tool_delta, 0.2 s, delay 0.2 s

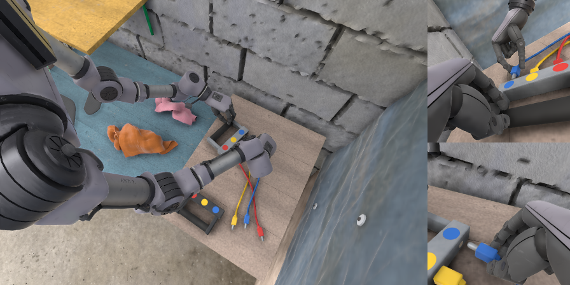R 156 883 389, -20 93 31, 68 -9 72, 12, tips 13 31 125, 22 61 127, 5 56 125, -12 42 58, -28 39 53. L 41 877 497, 32 92 -25, -86 38 32, 6, tips 15 -36 124, 21 -57 125, 5 -57 125, -11 -40 66, -27 -38 60. Base. Camera 917, -1 91 41, 100 2 0

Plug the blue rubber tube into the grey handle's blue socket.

R502500514501500498488t502506499i499494498m500501500r500498506l500499503 L501510514497501499506t500500500i500500500m500488507r500500500l500500500 B500500500
